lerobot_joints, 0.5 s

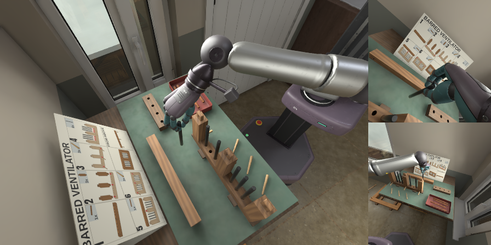R joints -15 52 -84 73 82 68 -51, 641 -236 225, 6 -2 -100, 98 -20 6, 2, tips 16 40 124, 22 57 123, 4 57 122, -10 40 66, -21 39 59. Torso joints 558. Base. Camera 812 0 707, -33 -42 -85, -72 69 -6
{"j1.pos": -14.9, "j2.pos": 51.8, "j3.pos": -83.9, "j4.pos": 72.6, "j5.pos": 81.8, "j6.pos": 67.9, "j7.pos": -50.5, "grip.pos": 3, "thumb_x.pos": 15.8, "thumb_y.pos": 39.7, "thumb_z.pos": 124.2, "index_x.pos": 21.6, "index_y.pos": 56.9, "index_z.pos": 123.4, "middle_x.pos": 3.8, "middle_y.pos": 57.5, "middle_z.pos": 122.4, "ring_x.pos": -9.6, "ring_y.pos": 40.0, "ring_z.pos": 65.7, "little_x.pos": -21.0, "little_y.pos": 39.4, "little_z.pos": 59.5, "t1.pos": 557.5, "forward.pos": 0.0, "left.pos": 0.0, "turn_left.pos": 0.0}

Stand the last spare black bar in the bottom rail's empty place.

{"j1.pos": -32.4, "j2.pos": 46.0, "j3.pos": -89.7, "j4.pos": 87.8, "j5.pos": 78.9, "j6.pos": 66.5, "j7.pos": -57.7, "grip.pos": 0, "thumb_x.pos": 15.3, "thumb_y.pos": 48.9, "thumb_z.pos": 120.9, "index_x.pos": 21.0, "index_y.pos": 52.3, "index_z.pos": 121.7, "middle_x.pos": 4.4, "middle_y.pos": 52.5, "middle_z.pos": 120.1, "ring_x.pos": -9.5, "ring_y.pos": 40.0, "ring_z.pos": 66.3, "little_x.pos": -21.5, "little_y.pos": 39.4, "little_z.pos": 59.9, "t1.pos": 557.7, "forward.pos": -0.2, "left.pos": 0.1, "turn_left.pos": 0.0}
